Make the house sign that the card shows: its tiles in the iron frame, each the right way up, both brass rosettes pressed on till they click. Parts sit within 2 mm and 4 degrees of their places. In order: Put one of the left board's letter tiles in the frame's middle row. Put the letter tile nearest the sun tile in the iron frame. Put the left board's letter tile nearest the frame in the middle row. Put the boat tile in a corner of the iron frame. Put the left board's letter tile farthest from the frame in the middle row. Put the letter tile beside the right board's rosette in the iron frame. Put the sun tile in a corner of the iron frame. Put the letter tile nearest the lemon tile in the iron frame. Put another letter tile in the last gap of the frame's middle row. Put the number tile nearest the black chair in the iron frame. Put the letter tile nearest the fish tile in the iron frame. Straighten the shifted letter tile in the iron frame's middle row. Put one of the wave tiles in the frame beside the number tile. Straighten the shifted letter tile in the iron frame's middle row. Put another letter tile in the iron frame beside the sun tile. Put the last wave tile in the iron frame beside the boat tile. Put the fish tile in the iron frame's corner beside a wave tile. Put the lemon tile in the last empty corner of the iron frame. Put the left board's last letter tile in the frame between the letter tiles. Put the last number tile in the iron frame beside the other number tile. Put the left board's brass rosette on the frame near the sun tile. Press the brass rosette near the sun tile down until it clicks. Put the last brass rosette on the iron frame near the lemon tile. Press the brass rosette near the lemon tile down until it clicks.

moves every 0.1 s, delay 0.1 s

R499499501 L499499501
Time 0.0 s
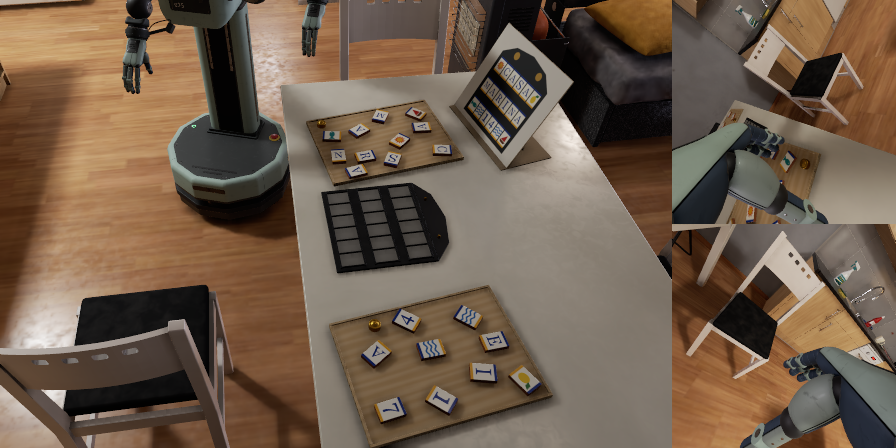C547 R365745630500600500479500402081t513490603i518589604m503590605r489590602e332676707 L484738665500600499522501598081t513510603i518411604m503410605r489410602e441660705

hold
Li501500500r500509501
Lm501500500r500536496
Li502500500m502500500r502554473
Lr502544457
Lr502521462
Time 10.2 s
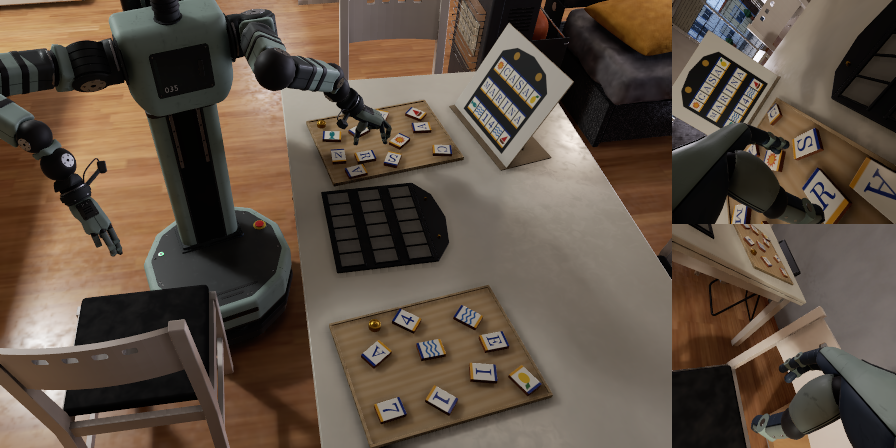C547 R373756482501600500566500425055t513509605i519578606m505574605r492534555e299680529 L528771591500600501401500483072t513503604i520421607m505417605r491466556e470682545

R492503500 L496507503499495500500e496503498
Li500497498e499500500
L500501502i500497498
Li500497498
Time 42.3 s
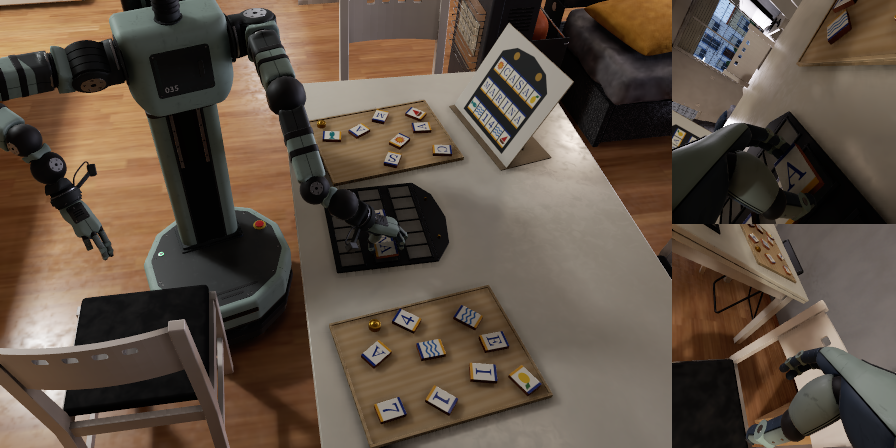C547 R369758483500600500568500426066t513500605i520579605m505579605r492534556e295686532 L535783500507600507401508486051t512493604i520429606m506429605r491464547e476699544

L500505501499500500500
L499503501
L499502500
L498501500
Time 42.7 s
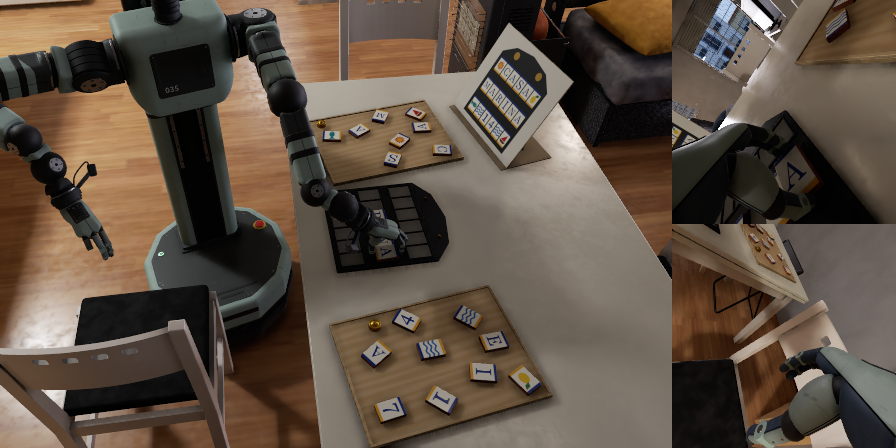C547 R369757483500600500568500426066t513500605i520579605m505579605r492534556e295686532 L535785500507600506401508485051t512493604i520429606m506429605r491464547e476701544

L499501501497500502500
L501501502494500504500t502485499m499508499
L501501503493500504500
L501501503494500503500t502489499i500505499m500506499
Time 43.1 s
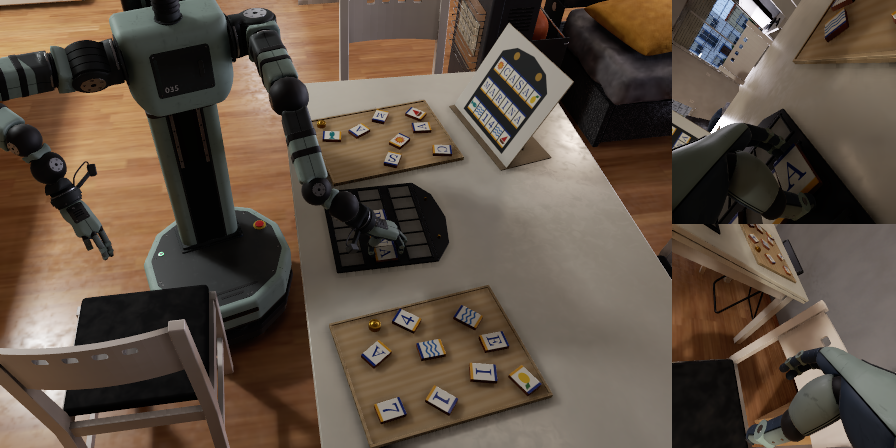C547 R369757483500600500568500426066t513500605i520579605m505579605r492534556e295686532 L535786500504600502401504485051t512492604i520429606m506429605r491464547e478699545

L501500502497500502500t501496500i500502500m500502500
Lt499500500i500499500m501500500
Lt499500500m501499500
Lt500501500i500499500m500499500
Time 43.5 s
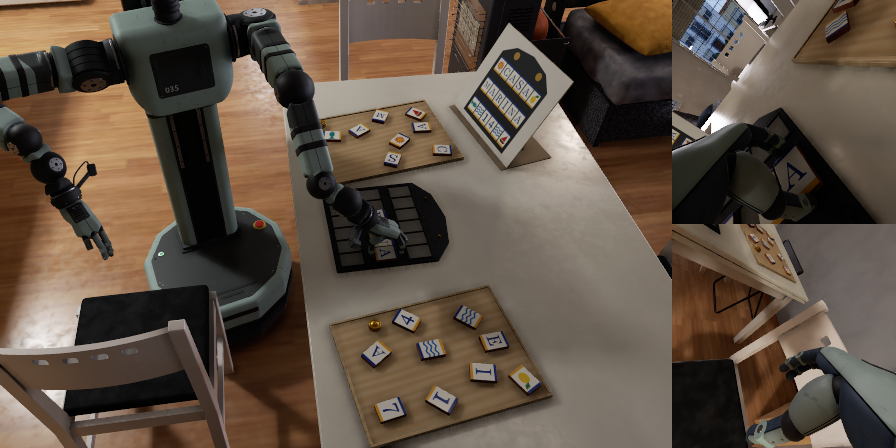C547 R369757483500600500568500426066t513500605i520579605m505579605r492534556e295686532 L535786500501600497401501485053t512494604i520428606m505428605r491464547e480696546

Li500499500m500499500
Lt501503500i500497500m500497500
Lt500504500i500496500m500495500
L500500502t500504500m500497500r500501501
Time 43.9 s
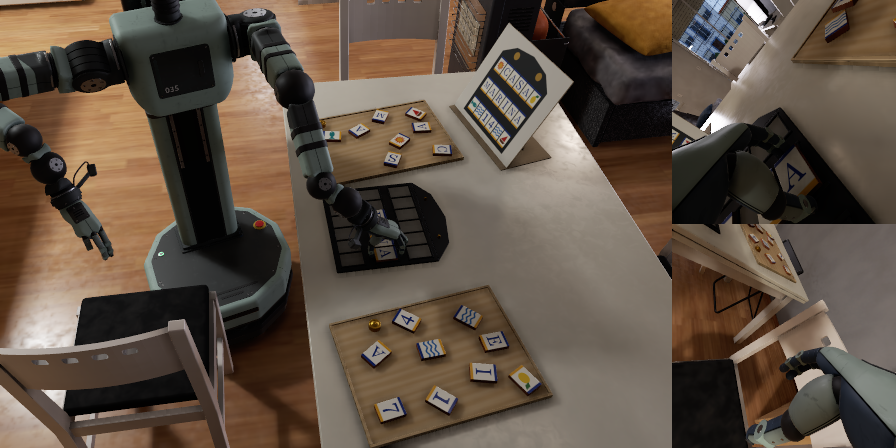C547 R369757483500600500568500426066t513500605i520579605m505579605r492534556e295686532 L535786500501600497401501485056t512495604i520426606m506426605r491464547e480696546

Li500499500r500501504
L500499502t501502500i500499500m500499500r501502505
L500493502t501502500i500498500m500498500r501502506
L500487502r500501504
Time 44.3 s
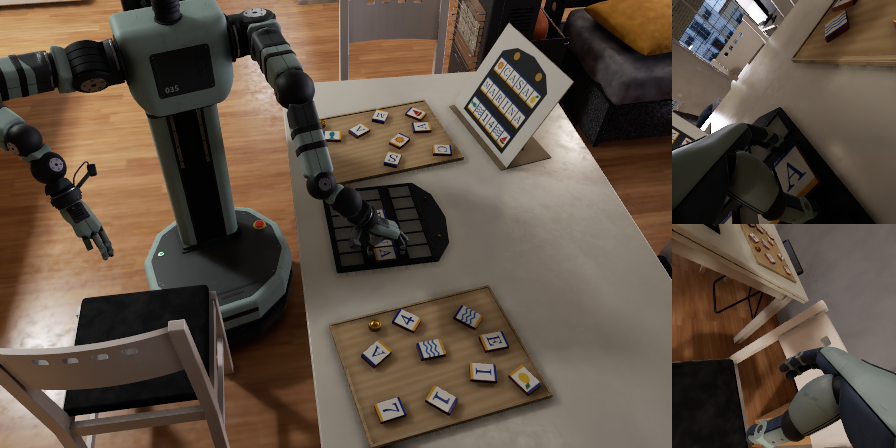C547 R369757483500600500568500426066t513500605i520579605m505579605r492534556e295686532 L535786500501600497401501485063t512499604i520423606m506423605r491465550e480696546

L501483507499498500500r500500503
L503482514499494500500
L506484524500489500500r500500501
L507489535501484501500
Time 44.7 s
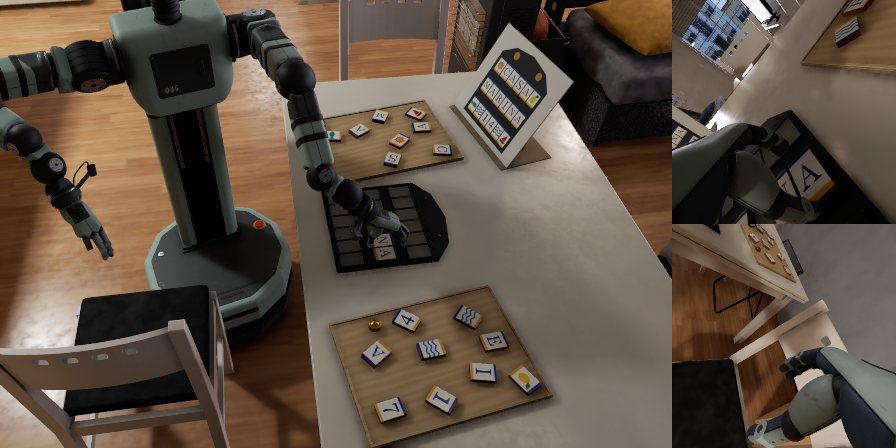C547 R369758483500600500568500426066t513500605i520579605m505579605r492534556e295686532 L535780502501600496402501481066t512500604i520422606m506421605r492466555e481689547

L510494549500477501500
L513498559500473500500
L513500563501471500500
L513500564501470501500
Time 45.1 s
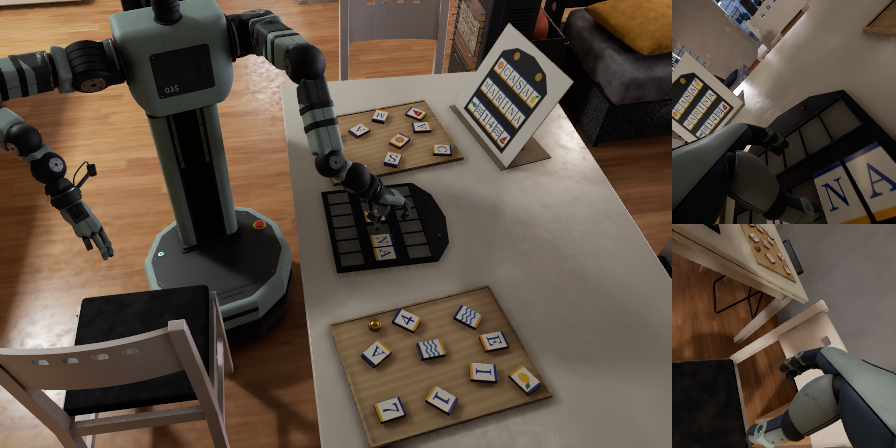C547 R369757483500600500568500426066t513500605i520579605m505579605r492534556e295686532 L539777521502600497412500453066t512500604i520422606m506421605r492466555e488682552

L513500564500470501500
L513500564500470500500
L513500563501471500500
L513500563501470501500
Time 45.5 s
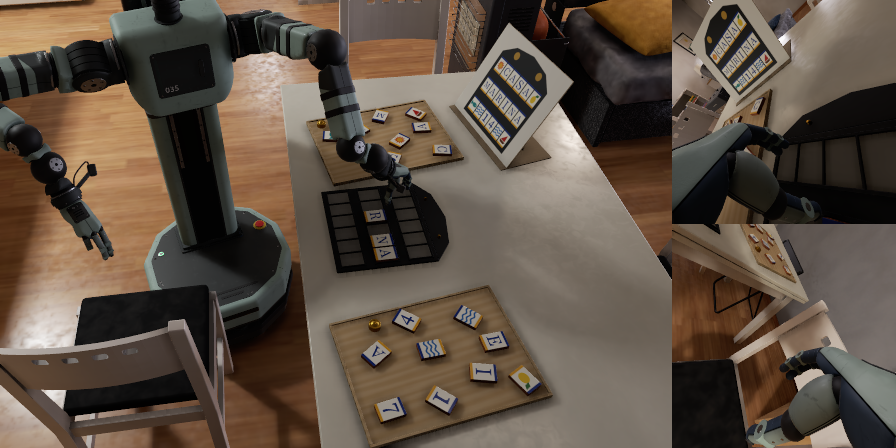C547 R369757483500600500568500426066t513500605i520579605m505579605r492534556e295686532 L545777547502600498440500420066t512500604i520422606m506421605r492466555e500678561

L513500563500470501500
L513500564500470501500
L512500563500471501500
L513499563501471500500
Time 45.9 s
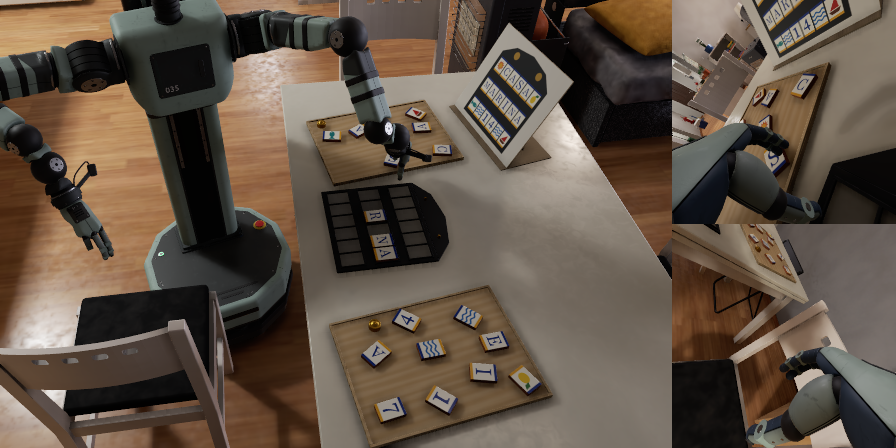C547 R369757483500600500568500426066t513500605i520579605m505579605r492534556e295686532 L551777574502600499480500402066t512500604i520422606m506421605r492466555e512678575

L512500562501471500500
L513500561500471501500
L513500562499470501500
L513500562499471500500
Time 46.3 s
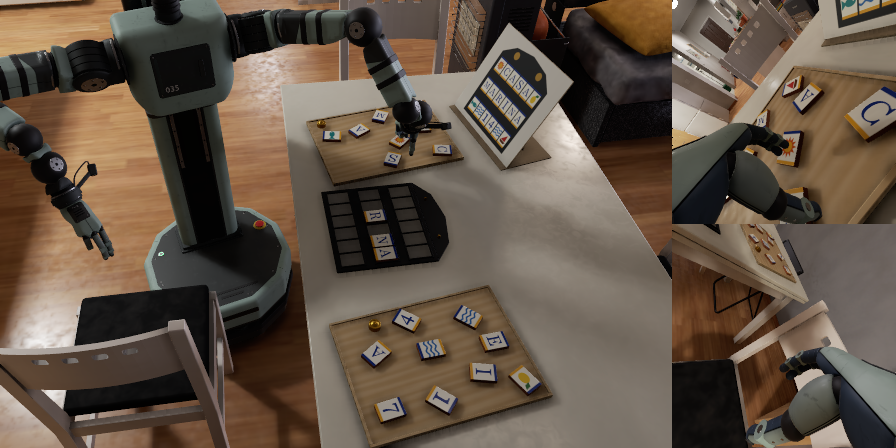C547 R369757483500600500568500426066t513500605i520579605m505579605r492534556e295686532 L557777600501600501523500403066t512500604i520422606m506421605r492466555e521681591

L512499562500471500500
L512499562500471500500
L512500554500474500500
L510502546500479500500
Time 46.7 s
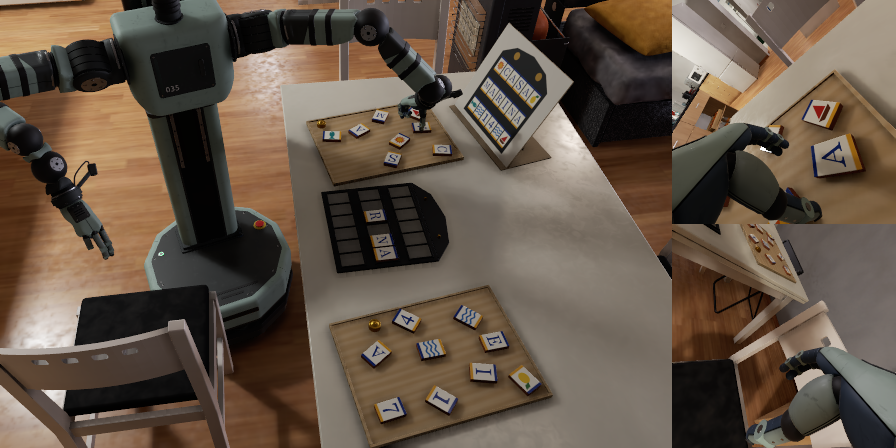C547 R369757483500600500568500426066t513500605i520579605m505579605r492534556e295686532 L563777626500600500562500422066t512500604i520422606m506421605r492466555e526690604

L507503535500484500500
L504502525500488500500
L502501516500492500500
L501501509
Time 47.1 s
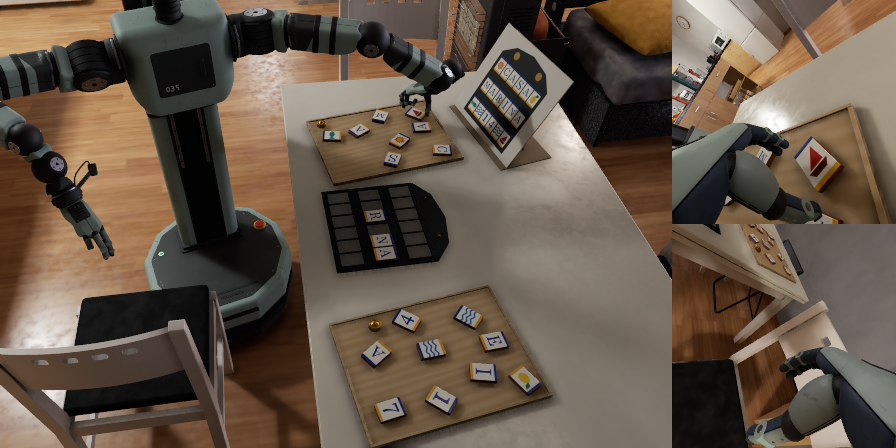C547 R369757483500600500568500426066t513500605i520579605m505579605r492534556e295686532 L567778642500600500580501440066t512500604i520422606m506421605r492466555e527701609

L500500504
hold
L499499500500499500500
hold
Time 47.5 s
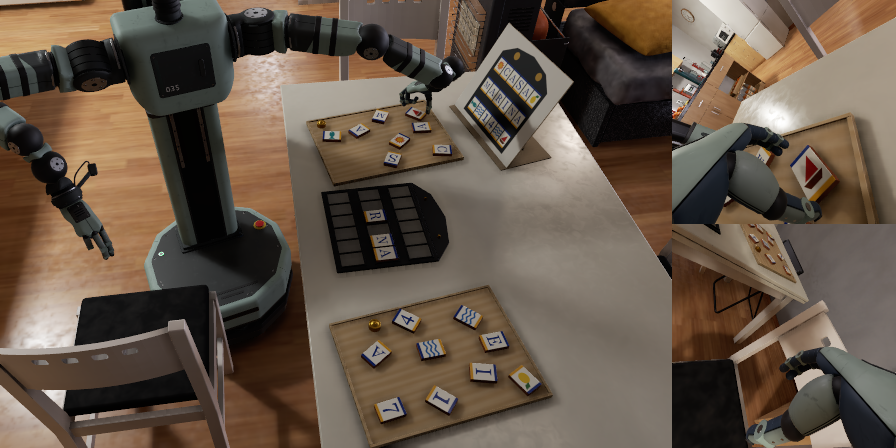C547 R369757483500600500568500426066t513500605i520579605m505579605r492534556e295686532 L567779644500600500582500443066t512500604i520422606m506421605r492466555e527703611

hold
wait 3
L498500499
hold
hold
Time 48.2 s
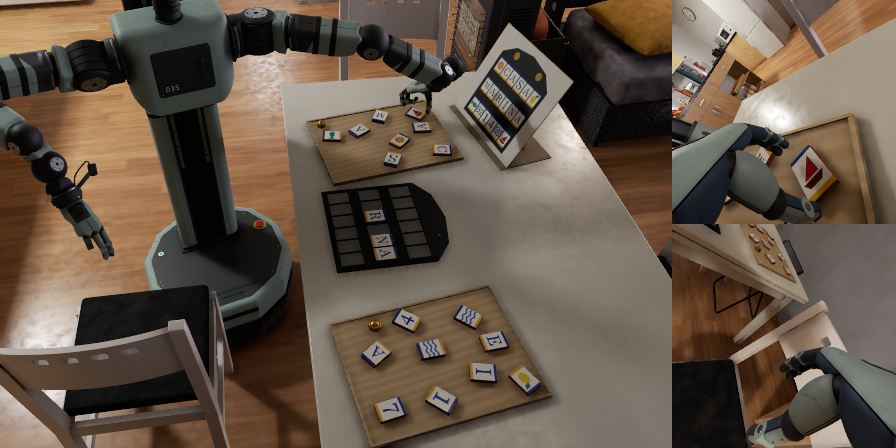C547 R369757483500600500568500426066t513500605i520579605m505579605r492534556e295686532 L567779644499600500582501443066t512500604i520422606m506421605r492466555e527703611

hold
L500504503500501499500
L500510506
L500512505
